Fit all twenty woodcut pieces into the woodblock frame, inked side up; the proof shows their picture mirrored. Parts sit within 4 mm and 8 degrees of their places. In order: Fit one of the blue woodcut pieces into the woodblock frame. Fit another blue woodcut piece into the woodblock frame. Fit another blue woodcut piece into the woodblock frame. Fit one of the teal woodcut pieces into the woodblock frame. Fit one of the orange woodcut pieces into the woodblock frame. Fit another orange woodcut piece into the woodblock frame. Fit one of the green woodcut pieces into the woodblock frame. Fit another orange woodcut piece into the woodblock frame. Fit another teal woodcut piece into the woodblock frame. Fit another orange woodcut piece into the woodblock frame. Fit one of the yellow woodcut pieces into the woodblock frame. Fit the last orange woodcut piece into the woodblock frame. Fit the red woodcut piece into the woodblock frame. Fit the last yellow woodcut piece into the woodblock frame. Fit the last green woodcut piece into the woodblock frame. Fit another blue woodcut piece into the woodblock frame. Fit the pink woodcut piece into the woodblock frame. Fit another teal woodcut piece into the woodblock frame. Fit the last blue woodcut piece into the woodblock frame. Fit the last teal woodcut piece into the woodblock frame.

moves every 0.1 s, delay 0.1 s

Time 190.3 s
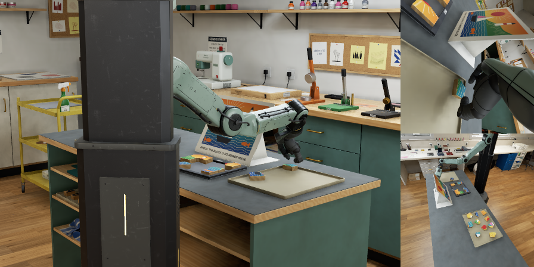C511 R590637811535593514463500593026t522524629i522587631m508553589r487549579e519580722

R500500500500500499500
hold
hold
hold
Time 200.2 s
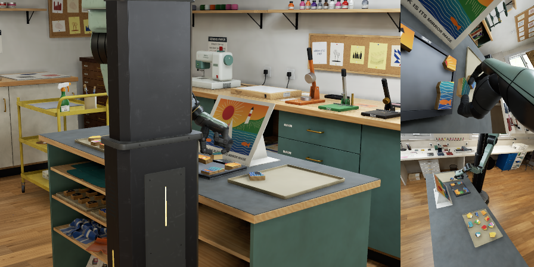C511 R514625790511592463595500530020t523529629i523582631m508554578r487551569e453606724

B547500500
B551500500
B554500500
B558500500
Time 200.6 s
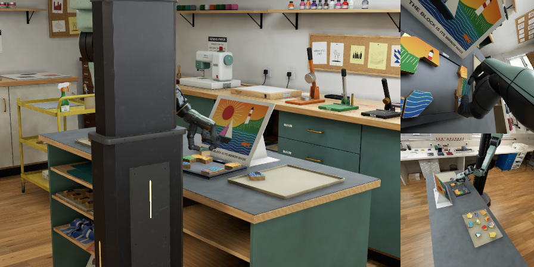C511 R501625806512592463595500530019t522529630i523582631m508553579r487551569e441606740

B560500500
B562500500
B563500500
B564500500
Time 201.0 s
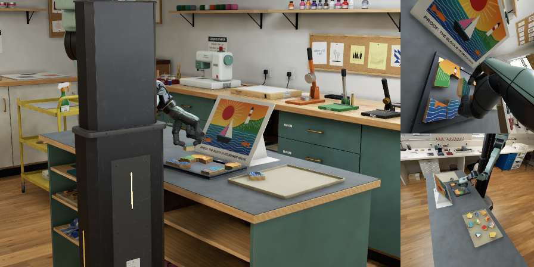C511 R485625827512592463595500530019t522529630i523581631m508553579r487551569e425606761

B564500500
B564500500
B563500500
B560500500
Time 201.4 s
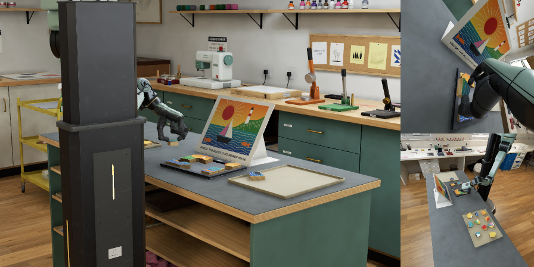C511 R468625850512592463595500530019t522529630i523581631m508553579r487551569e408606784

B557500500
B554500500
B550500500
B545500500
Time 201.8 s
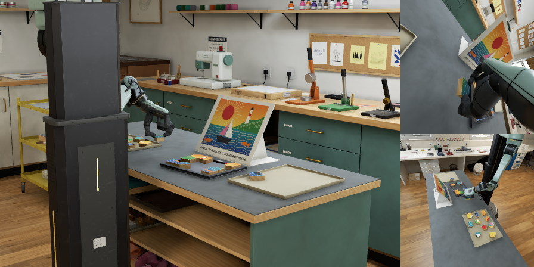C511 R453625870512592463595500530019t522529630i523581631m508553579r487551569e392606805

B541500500
B536500500
B530500500
B524500501
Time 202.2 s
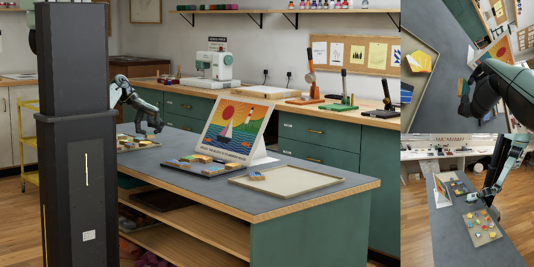C511 R442625885512592463595500530019t522529630i523581631m508553579r487551569e381606819

B518500501
B512500500
hold
B501500496
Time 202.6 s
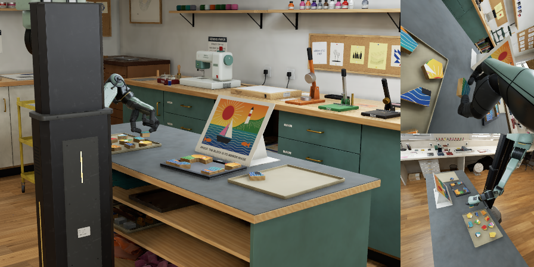C511 R437625892512592463595500530019t522529630i523581631m508553579r487551569e376606826

B499500489
B500500480
B500500472
R501500500 B500500463
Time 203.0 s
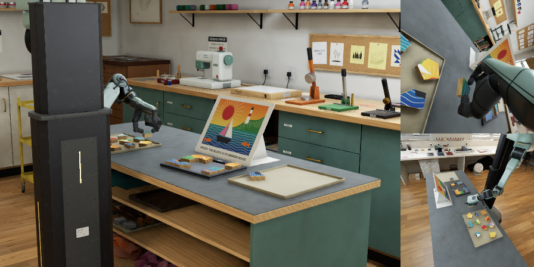C511 R441625889511592463596500527019t522529630i523581631m508553579r487551569e378606826

B500500456
B500500450
B500500444
B500500440
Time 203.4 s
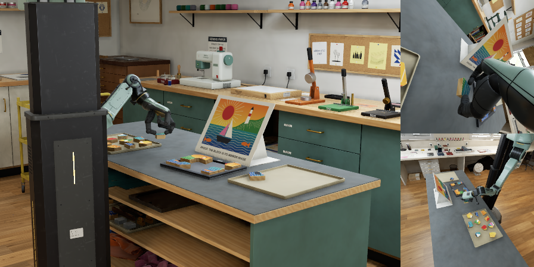C511 R457625879506592462599500514019t522529630i523581631m508553579r487551569e386606825

B500500437
B500500436
R500500499 B500500435
B500500436
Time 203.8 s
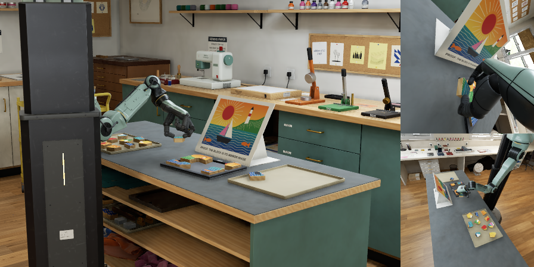C511 R477625861498592461600500495019t522529630i523581631m508553579r487551569e398606821

B500500438
B500500441
B500500445
B500500451
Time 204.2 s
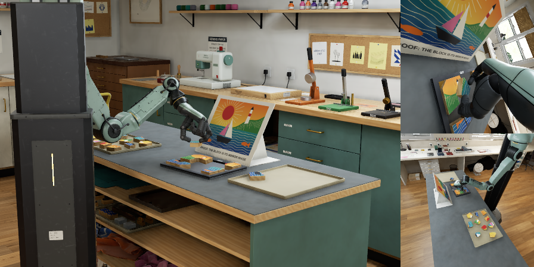C511 R494625839491592462597500476019t522529630i523581631m508553579r487551569e408606814

B500500458
B500500466
B500500474
R500499501 B500500482
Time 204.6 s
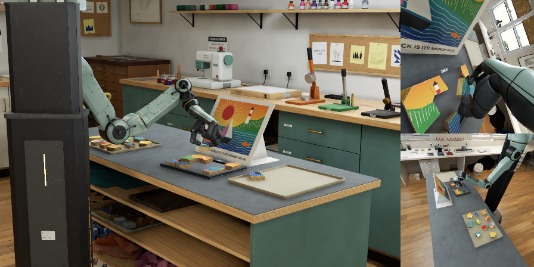C511 R503625822486592464593500463019t522529630i523581631m508553579r487551569e415606809

R499500502 B500500490
hold
hold
B500500500
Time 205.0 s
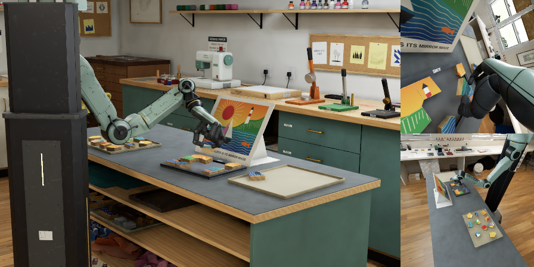C511 R505625817484592465592500460019t522529630i523581631m508553579r487551569e416606807

hold
hold
R500501500e498495499
Re497492498
Re496490498
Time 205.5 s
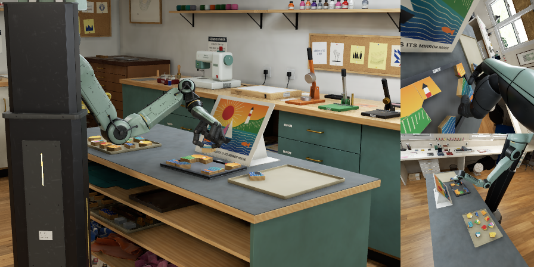C511 R505625817485592464592500460019t522529630i523581631m508553579r487551569e416605807

Re495489497
Re495487497
Re495486497
Re495484497
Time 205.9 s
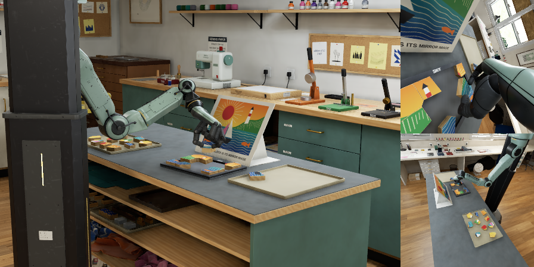C511 R505625817484592464592500460019t522529630i523581631m508553579r487551569e414600806

Re495483497
Re495483497
Re495483497
Re495482497
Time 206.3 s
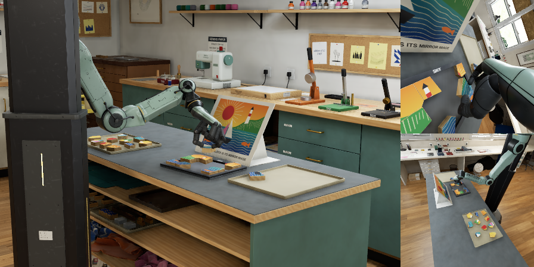C511 R505625817484592464592500460019t522529630i523581631m508553579r487551569e412593805

Re496481498
Re496481498
Re497482498
Re497483498
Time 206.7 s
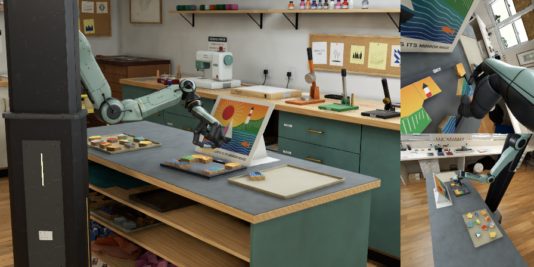C511 R505625817484592464592500460019t522529630i523581631m508553579r487551569e411584804

Re498485499
R500499500e498488499
Re499490499
hold
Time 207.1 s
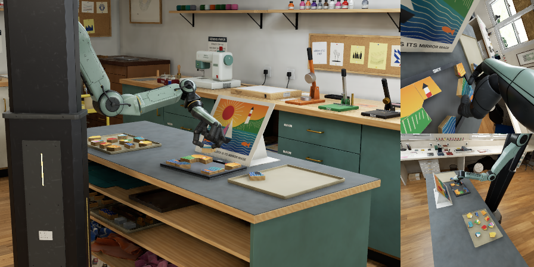C511 R505625817484592464592500460019t522529630i523581631m508553579r487551569e410578804

Re499495499
R499499500
hold
hold
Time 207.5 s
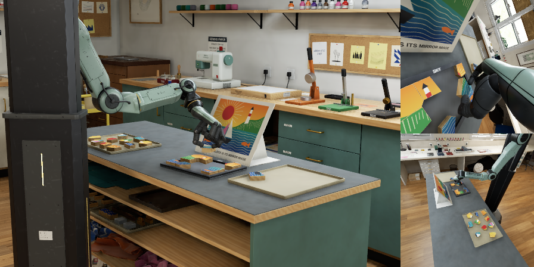C511 R505625817485592464592500460019t522529630i523581631m508553579r487551569e410575804

hold
R496502501500503500500
R491505501500508500500
R484509503500514500500
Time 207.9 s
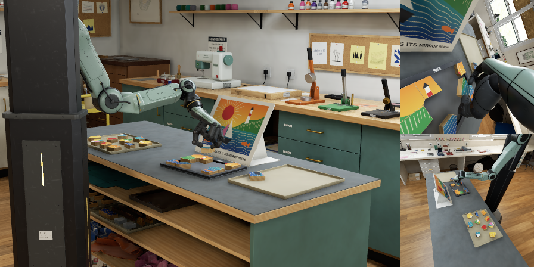C511 R503626817483592465590500457019t522529630i523581631m508553579r487551569e409575804

R477513505500520500500
R474516505500523500500t500503498
R475515504500522500500t500504498m500501499
R481511503500517501500t500505498i501494498m500501498r500501499
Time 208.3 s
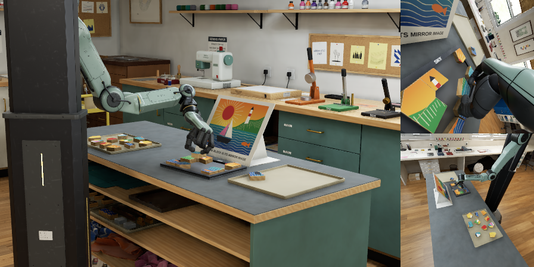C511 R493632819474592472573500432019t522529629i523582631m508553579r487551569e410574807

R488506502500511501500i501493497
R495502501t500506497i502492497m500500498r500501498
Ri501493497
Rt500503498i501495498
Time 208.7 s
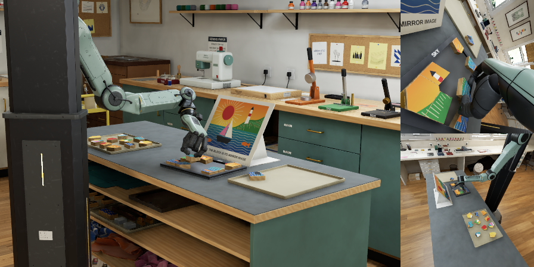C511 R489635820470592476563500423020t522529629i523582631m508554576r487552568e411573808

Rm500500501r500499501
Rt499502499i501495498m500500502
Rr500499502
hold
hold
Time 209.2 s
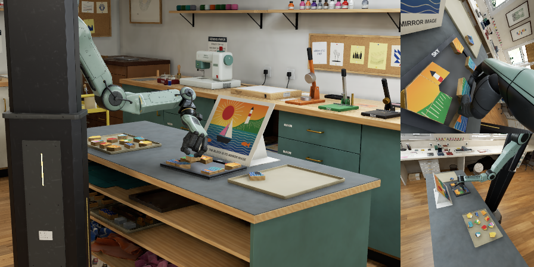C511 R489635820470592476563500423019t522529629i523582631m508554578r487551569e411573808

R499501500500501500500
R500503500
R500504500
R500504500
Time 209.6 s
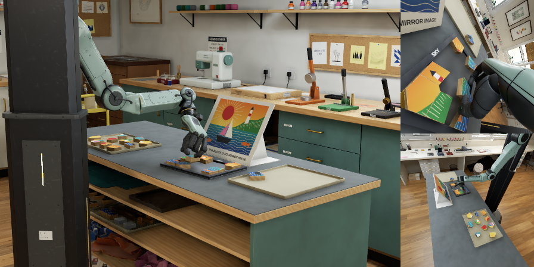C511 R489635820470592476563500422019t522529629i523582631m508554578r487551569e412573808

R500504500
R500504501
R500504501
R500504500
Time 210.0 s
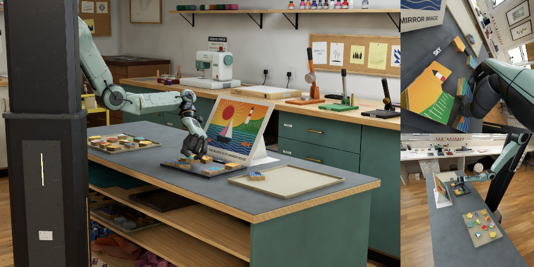C511 R489637820470592476563500422019t522529629i523582631m508554578r487551569e412573809

R500505500
R500504500
R499503499
R497503498
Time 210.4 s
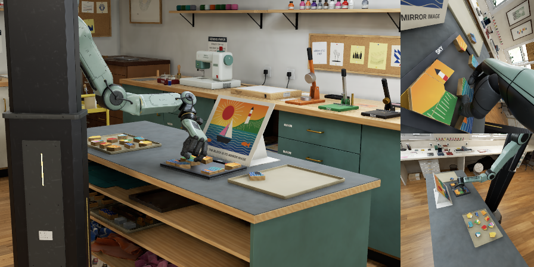C511 R489639820470592476563500422019t522529629i523582631m508554578r487551569e412573809

R496503498500501499500
R498502499
R499502500500500500500
R500501500
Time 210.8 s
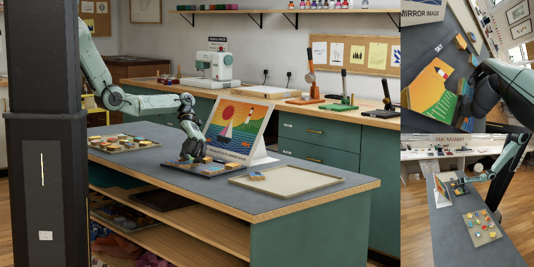C511 R488640820470592476562500422019t522529629i523582631m508554578r487551569e411574808

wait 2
Rt500502499i500497499m500500501
Rt500501500i500499500m500500501
Rt500499500i500501500m500500499
Rm500500499
Rt500498500i500502500
Rt500498500i500503500m500500501r500500501
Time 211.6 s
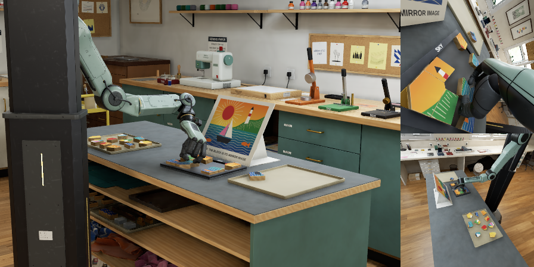C511 R488641820470592476562500422021t522528629i523582631m508554578r487551569e411573808

Rt500496500i499505500m500499506r500498505
Rt500498500m500500507r500499506
Rm500500507r500499507
Rt500500499m500500506r500499505
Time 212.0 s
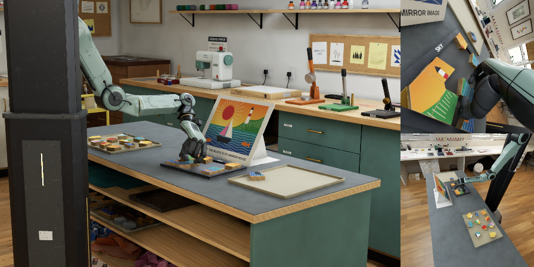C511 R488641820470592476562500422026t522525629i522587631m508553584r487549575e411573808

R500499500m500499505r500499504
R500496500
R500492500
R499490500
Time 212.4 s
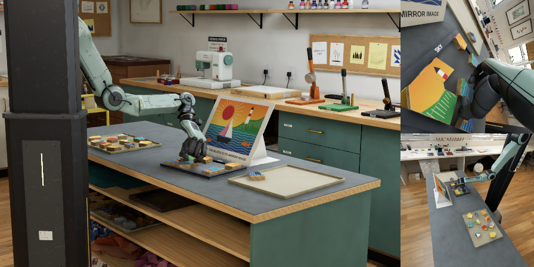C511 R488640820470592476562500422026t522525628i522588631m508552589r487548579e411574808

R499490500
R500494500
hold
hold
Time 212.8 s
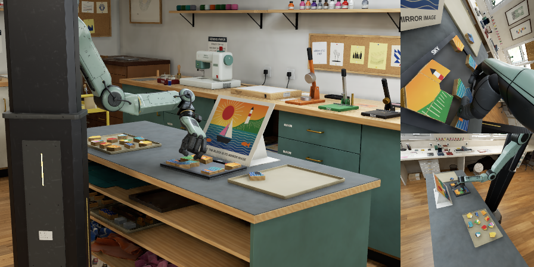C511 R487636820470592476562500422026t522525628i522588631m508552589r487548579e411574808

R499494501i500499499
R497488502501499500500t500501500
R491483508502497498500
R483479517503496495500
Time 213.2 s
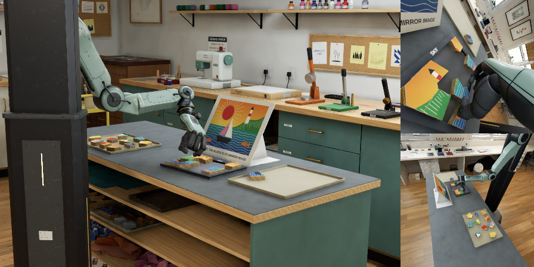C511 R487633821471593477563500423025t522525628i522587630m508552589r487548579e410574808

R472477526505493493500
R465478533506491492500
R459482537507490492500
R457486540507490493500
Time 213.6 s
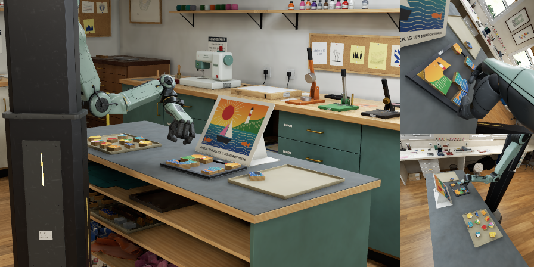C511 R474623833485597482572498430024t522526628i522587630m508552589r487548579e398579805

R456493541508491494500
R455500541508492495500
R455505541508493496500
R455507541508494497500
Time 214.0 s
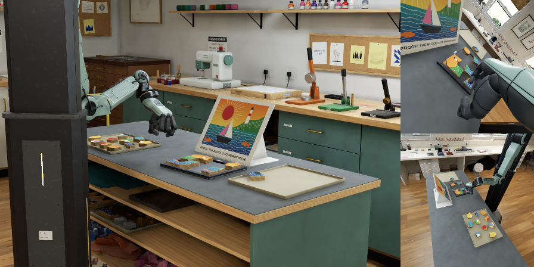C511 R455621851497600491580498440024t522526628i522587630m508552589r487548579e385582801

R455506542508495497500
R454505541508495497500
R454503541507495498500
R454501541507496498500
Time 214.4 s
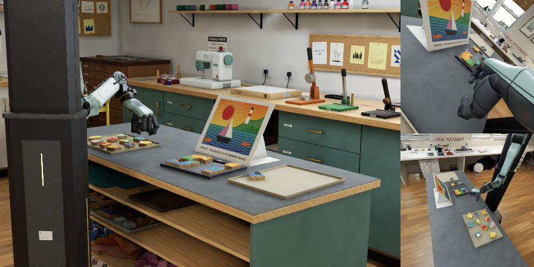C511 R435623869503600502585499447024t522526628i522587630m508552589r487548579e379583800

R454500541507496498500
R453501540506497499500
R453504539505498499500
R453509539505498499500
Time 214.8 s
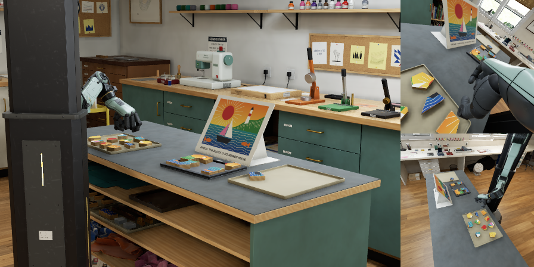C511 R415623887507599511587500451024t522526628i522587630m508552589r487548579e375582806

R453513539504498499500
R453515537503499499500
R461519530502500500500
R473523521502500500500
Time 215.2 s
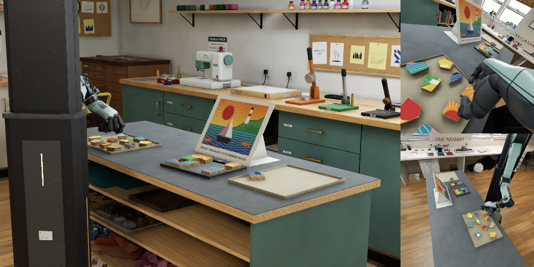C511 R395629903510598516588499453024t522526628i522587630m508552589r487548579e369579817

R485521512
R493515505
R497508502
hold
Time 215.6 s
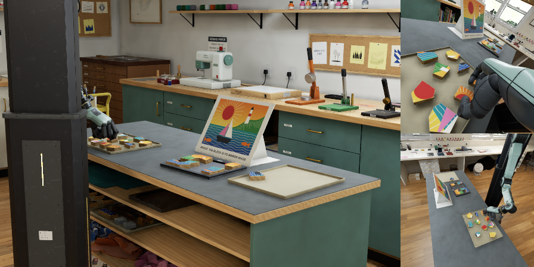C511 R389637907510598517588499452024t522526628i522587630m508552589r487548579e366576823

hold
hold
hold
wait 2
R499504498
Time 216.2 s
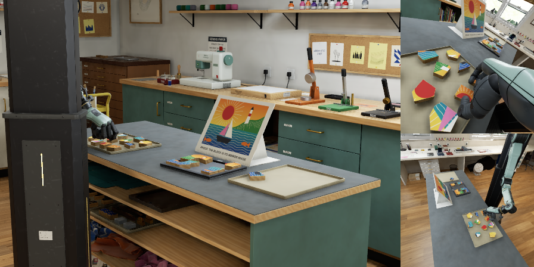C511 R389637907510598517588500453024t522526628i522587630m508552589r487548579e366576823

R498508497
R498510497
R499509499
R500506500
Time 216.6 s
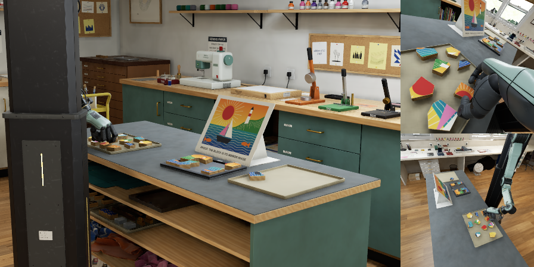C511 R388641906510598517588500453024t522526628i522587630m508552589r487548579e366576823

R500503500
R500502500
hold
hold
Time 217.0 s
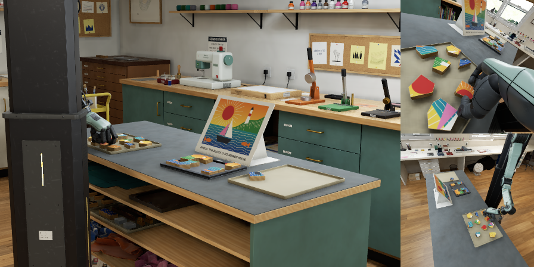C511 R388642907510598517588500453024t522526628i522587630m508552589r487548579e366576823

Rt501501500i500499500
Rt501505500i501496500
hold
Ri500496500
Rt500502500i500496500
Rt500497500i499500500
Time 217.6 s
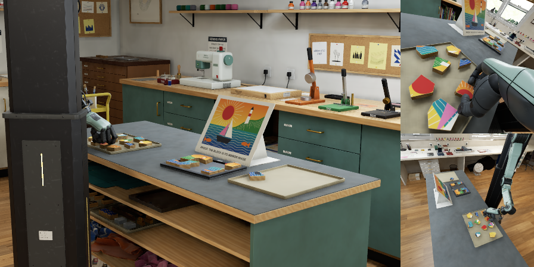C511 R388642907510598517588500453018t523530629i523583630m508552589r487548579e366576823

Rt500500499i501498499m500500499r500500499
Rt500504498i501495498m500500496r500500496
Rt500507498i501493498
Rm500500496r500500496
Rt500507498i501492498m500500496r500500497
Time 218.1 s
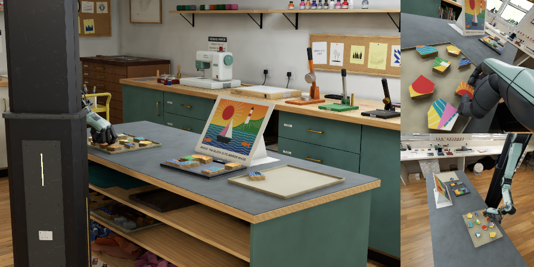C511 R388642907510598517588500453019t523530628i523582630m508552586r487548576e366576823

Rm500500496r500500497
Rm500500496r500501497
R500500500m500500496r500501497
R500497500
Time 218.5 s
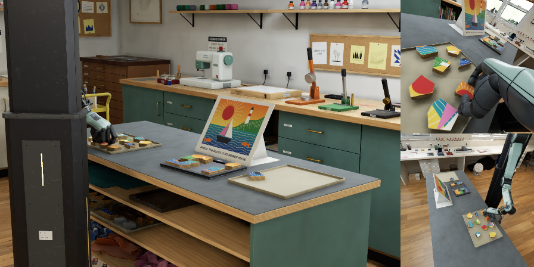C511 R388642907510598517588500453018t523530629i523582630m508552581r487549573e366576823

R500493500m500500497r500501497
R500487500
R501483499m500501498r500501498
R502484499m500501498r500501498
